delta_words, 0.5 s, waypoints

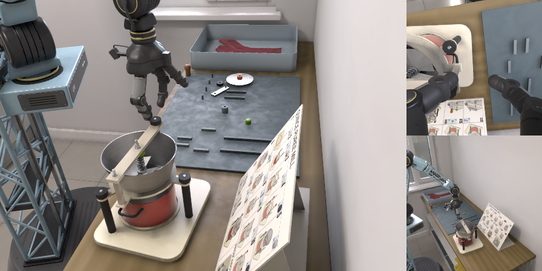R -161 471 853, 0 100 -1, 40 1 92, 44, tips 0 -36 176, 30 124 157, 0 31 178, -30 123 159. Base. Camera 711, -4 56 83, 100 7 0

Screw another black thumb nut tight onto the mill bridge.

R right 1 near 44 tipaway 0 close 3t500503499i500500500m500499500r500502498 B500500500
